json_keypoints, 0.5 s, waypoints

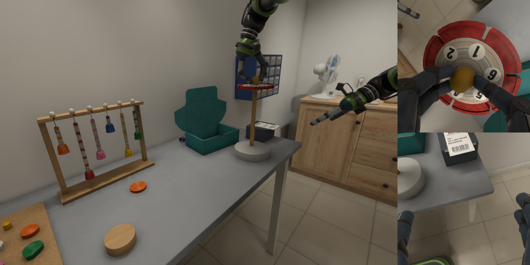R 330 -440 168, 70 -13 -70, -19 -98 0, 126, tips 0 -75 146, 12 74 147, -12 74 147. L 551 -265 333, -20 -21 -96, 64 71 -30, 21, tips 0 19 145, 12 -19 146, -12 -20 147. Base. Camera 171 430 396, 67 -66 -35, -71 -70 -4
{"right": {"points": [246.4, -424.6, 252.4, 343.8, -368.7, 167.9, 316.2, -512.2, 167.7], "thumb": [0.0, -74.9, 145.6], "index": [11.5, 73.6, 146.7], "middle": [-11.5, 73.7, 146.7]}, "left": {"points": [575.7, -239.8, 447.7, 564.4, -250.8, 326.9, 538.0, -280.1, 339.1], "thumb": [0.0, 19.0, 145.0], "index": [11.5, -19.2, 146.5], "middle": [-11.5, -19.5, 146.6]}, "base": [0.0, 0.0, 0.000]}

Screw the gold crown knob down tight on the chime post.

{"right": {"points": [246.0, -424.6, 252.4, 343.4, -368.8, 167.9, 315.9, -512.3, 167.8]}, "left": {"points": [584.3, -283.1, 447.6, 563.7, -274.7, 328.9, 540.3, -265.2, 336.5], "thumb": [0.0, 8.4, 141.5], "index": [11.5, -12.1, 144.2], "middle": [-11.5, -11.7, 144.3]}, "base": [-0.1, -0.1, 0.000]}
